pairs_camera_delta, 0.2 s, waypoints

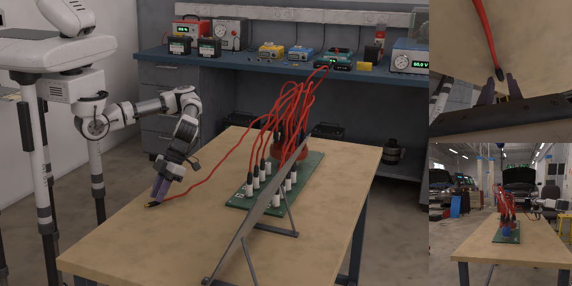R -182 167 1580, -41 91 5, 57 30 -76, 27. Base. Camera 1566, 0 -94 -35

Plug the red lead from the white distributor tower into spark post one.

position x=-8 y=+16 z=+2 rotation rx=+0.0 ry=+0.1 rz=+0.0 | base forward=+0 left=+0 turn_left=+0.0
